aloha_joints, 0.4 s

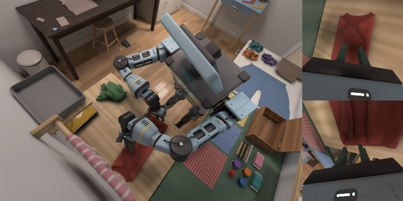R joints 101 26 -94 127 -103 62 -104, 294 30 816, -20 45 -87, 34 -80 -50, 34. L joints 118 3 -106 75 -112 102 -90, 574 85 835, 25 56 -79, 36 -81 -46, 32. Torso joints 373. Base. Camera 639 200 1709, -36 -32 -87, -82 55 14
[2.055, 0.056, -1.853, 1.317, -1.957, 1.787, -1.570, 0.29, 1.766, 0.455, -1.632, 2.209, -1.798, 1.076, -1.814, 0.31, 0.373, 0.000, 0.000, 0.000]

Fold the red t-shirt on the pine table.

[2.076, 0.192, -1.742, 1.500, -1.897, 1.734, -1.481, 0.29, 1.912, 0.482, -1.612, 2.232, -1.696, 1.262, -1.802, 0.31, 0.373, 0.000, 0.000, 0.000]
